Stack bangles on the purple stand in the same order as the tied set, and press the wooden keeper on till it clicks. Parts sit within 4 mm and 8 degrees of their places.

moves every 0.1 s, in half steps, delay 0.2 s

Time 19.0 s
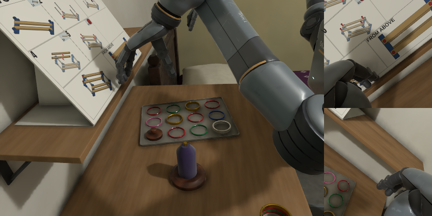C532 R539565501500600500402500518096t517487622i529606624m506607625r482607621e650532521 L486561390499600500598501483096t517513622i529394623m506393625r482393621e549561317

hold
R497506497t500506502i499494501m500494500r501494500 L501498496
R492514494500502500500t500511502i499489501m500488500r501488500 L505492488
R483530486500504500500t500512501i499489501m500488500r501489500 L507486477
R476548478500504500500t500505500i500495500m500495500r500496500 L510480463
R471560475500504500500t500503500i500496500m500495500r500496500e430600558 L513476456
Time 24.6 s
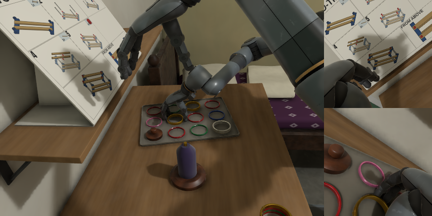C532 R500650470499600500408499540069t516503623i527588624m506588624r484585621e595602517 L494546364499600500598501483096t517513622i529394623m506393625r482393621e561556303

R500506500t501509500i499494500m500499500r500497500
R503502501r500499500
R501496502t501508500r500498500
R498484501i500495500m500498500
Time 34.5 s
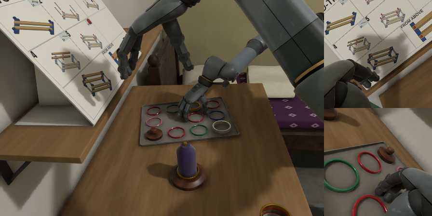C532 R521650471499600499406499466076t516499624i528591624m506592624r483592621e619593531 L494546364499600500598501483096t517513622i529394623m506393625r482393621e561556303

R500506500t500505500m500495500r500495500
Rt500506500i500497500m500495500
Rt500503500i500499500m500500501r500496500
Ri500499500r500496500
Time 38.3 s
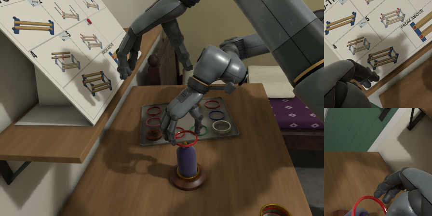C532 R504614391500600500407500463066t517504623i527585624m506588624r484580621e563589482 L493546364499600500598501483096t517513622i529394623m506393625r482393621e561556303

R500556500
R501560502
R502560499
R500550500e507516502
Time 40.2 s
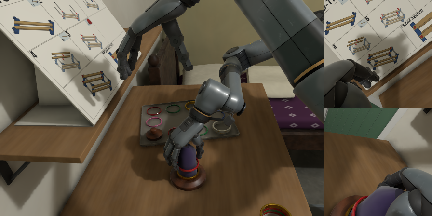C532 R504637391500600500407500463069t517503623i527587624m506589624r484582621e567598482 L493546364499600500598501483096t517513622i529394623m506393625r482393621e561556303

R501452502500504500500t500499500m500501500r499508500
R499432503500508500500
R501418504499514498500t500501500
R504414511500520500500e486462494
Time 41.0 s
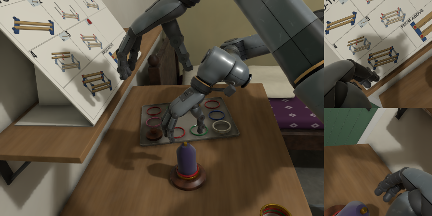C532 R507612399499600499402499483073t517502623i528591624m506591624r483591621e564589485 L493547363499600500598501483096t517513622i529394623m506393625r482393621e561556303

R527534592500524500500
R526546588500524500500
R526556582501524497500e548522560
R524562578501524497500
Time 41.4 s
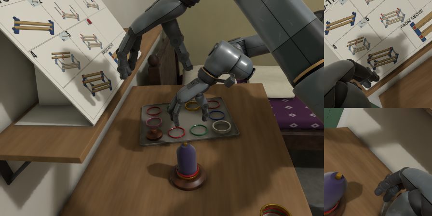C532 R513618418499600499400499501073t517502623i528591624m506591624r483591621e573595499 L493546364499600500598501482096t517513622i529394623m506393625r482393621e561556303

R522562577500524500500
R523564574500524500500
R522560571502524499500
R518554564502524499500
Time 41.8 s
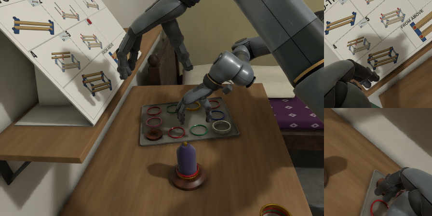C532 R518632435499600500402499519073t517502623i528591624m506591624r483591621e585600510 L493546364499600500598501483096t517513622i529394623m506393625r482393621e561556303

R516546550500524500500
R511536536500522500500
R508526525502518499500
R505516515502512499500
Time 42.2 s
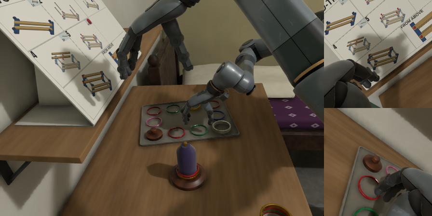C532 R522642447499600500407499536073t517502623i528591624m506591624r483591621e594604515 L493546364499600500598501483096t517513622i529394623m506393625r482393621e561556303

R502508506e501496502
R501502502500502500500
hold
hold
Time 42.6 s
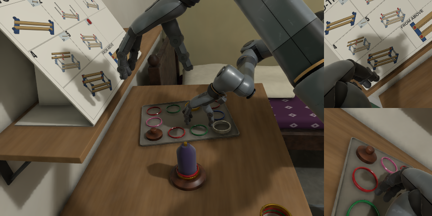C532 R522644449499600501409499541073t517502623i528591624m506591624r483591621e595604515 L493546364499600500598501483096t517513622i529394623m506393625r482393621e561556303

R501504496
R501512496
R501520497
R502524499
R502524499
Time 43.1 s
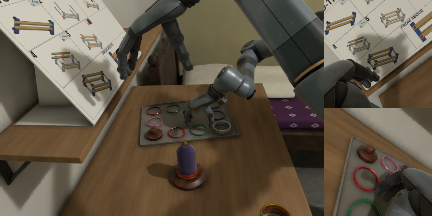C532 R523646448499600501409499541073t517502623i528591624m506591624r483591621e595605515 L493546364499600500598501483096t517513622i529394623m506393625r482393621e561556303

R500520500
R500514500
R500508500
hold
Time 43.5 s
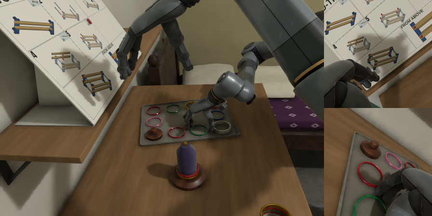C532 R523650448499600501409499541073t517502623i528591624m506591624r483591621e596607514 L493546364499600500598501483096t517513622i529394623m506393625r482393621e561556303

Rt500501501m500501501
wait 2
R500508500t500503500i500496500m500497500r500497500
Rt500504500i499494500m500495500r500495500
Ri499494500r500495500
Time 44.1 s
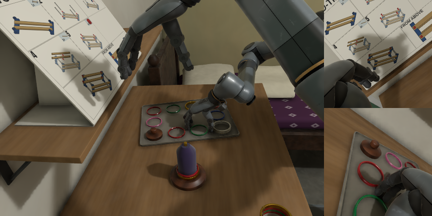C532 R523650448499600501409498542072t517502624i528590624m506591624r484590621e596607514 L494546364499600500598501483096t517513622i529394623m506393625r482393621e561556303

Rt500505500i500496500m500495500r500495500
Rm500495500
Rt501506500i500498500m500495500
Rt501503500m500500501r500496500
hold
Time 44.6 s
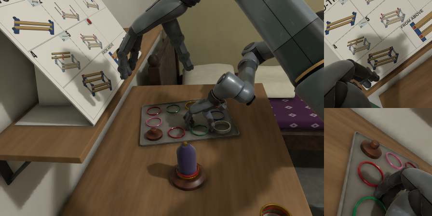C532 R523650448499600501409499541067t516503623i527585624m506587624r484584621e596607514 L494546364499600500598501483096t517513622i529394623m506393625r482393621e561556303

Rt501503500i500497500r500497500
Rr500498500
R501504502
R501496502
R501484502
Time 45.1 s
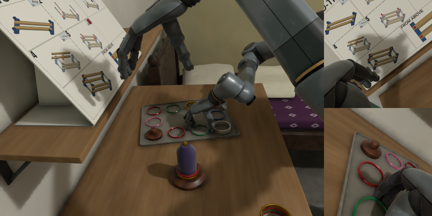C532 R523650448498600501409498541066t516503623i527584624m506587624r484580621e596607514 L494546364499600500598501483096t517513622i529394623m506393625r482393621e561556303

R500466500t500503501m500499500
R499442498e485478505
R498422494500498500500
R493412477500494500500
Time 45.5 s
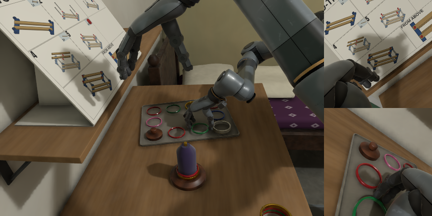C532 R523645448499600500409499541066t516503623i527584624m506587625r485579621e594605515 L493546364499600500598501483096t517513622i529394623m506393625r482393621e561556303

R486414454500488500500
R480426429502476499500
R474442412502468499500e437472453
R470450405500464500500
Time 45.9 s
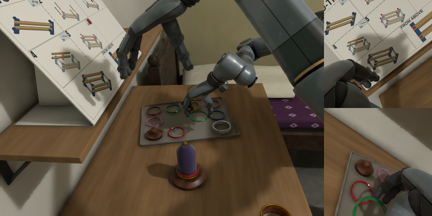C532 R521629443499600500407499537066t516503624i527584624m506587625r485579621e588601512 L494546364499600500598501483096t517513622i529394623m506393625r482393621e561556303

R470454403500462500500
R471462402498462501500
R471470400498464501500
R471480402500464500500
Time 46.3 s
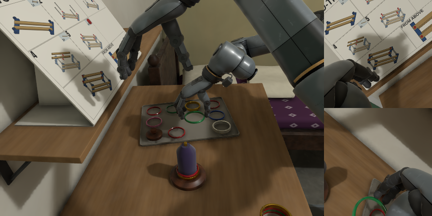C532 R514616420499600501400499508066t516503624i527584624m506587625r485579621e572594497 L493546364499600500598501483096t517513622i529394623m506393625r482393621e561556303

R473490406500464500500e468476443
R476498422498464501500
R481500441498464501500
R488504462498472501500
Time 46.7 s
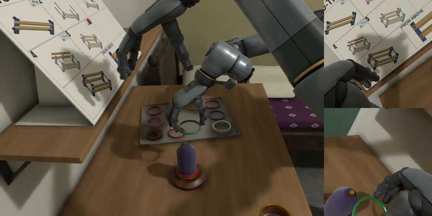C532 R507612399500600501402500480066t516503624i527584624m506587625r485579621e564589484 L493546363499600500598501483096t517513622i529394623m506393625r482393621e561556303

R493504477498482501500
R495502491
R499500498498498501500
R500500500
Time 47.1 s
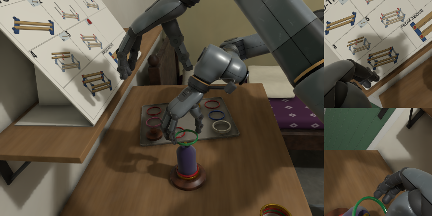C532 R505613391500600501407500463066t516503624i527584624m506587625r485579621e563588481 L493546364499600500598501483096t517513622i529394623m506393625r482393621e561556303

hold
R500502500
R499508498
R497518499
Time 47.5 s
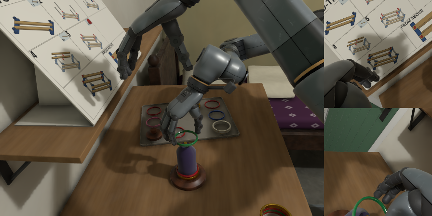C532 R505613391500600500407500463066t516503624i527584624m506587625r485579621e563589481 L493546364499600500598501483096t517513622i529394623m506393625r482393621e561556303

R497532499
R497546499
R500556500
R502562499
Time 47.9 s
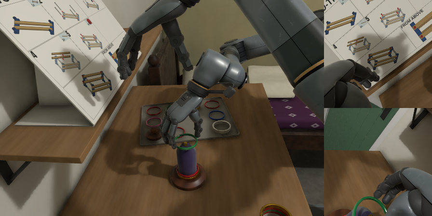C532 R504617391500600500407500463066t516503624i527584624m506587625r485579621e563590481 L493546364499600500598501483096t517513622i529394623m506393625r482393621e561556303

R502558499
R500552500
R500542500e507514502
R500532500e506508505
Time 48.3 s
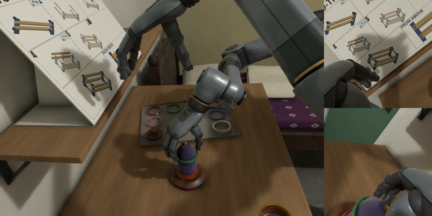C532 R504631391500600500407500463066t516503624i527584624m506587625r485579621e566597481 L493546364499600500598501483096t517513622i529394623m506393625r482393621e561556303

R501520502
R500512500
hold
hold
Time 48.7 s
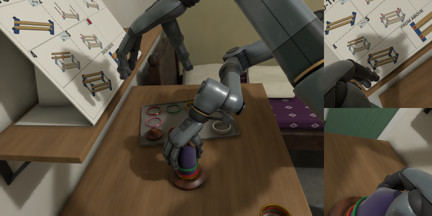C532 R504637391500600500407500463066t516503624i527584624m506587625r485579621e567599482 L493546364499600500598501483096t517513622i529394623m506393625r482393621e561556303

hold
Rt500501500i500499500
R503498501t499500500i500499500
R502496499t500499500i500501500m500501500r500501500
R500494500t500498500i500502500m500502500r500502500
R500482500t501498500i500503500m500503500r500503500
